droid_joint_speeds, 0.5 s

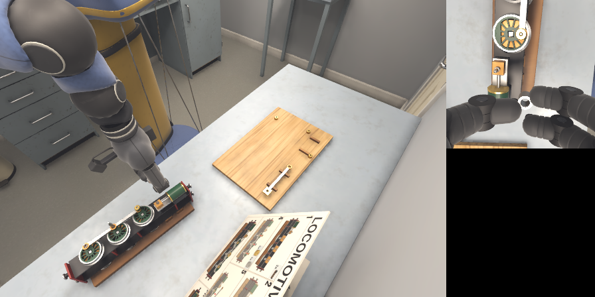R joints 90 87 -105 115 -73 -8 -38, 536 -624 152, 7 1 -100, -90 43 -6, 4, tips 0 -11 158, 15 17 160, -15 13 158. Torso joints 918. Camera 819 -808 633, -27 55 -79, 92 39 -3

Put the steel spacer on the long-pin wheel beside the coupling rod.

[-0.07, 0.23, 0.08, -0.21, 0.01, 0.08, -0.43, 1.00, 0.000, 0.000, 0.000, 0.000, 0.000, 0.000, 0.000, 0.000, 0.000, 0.000]
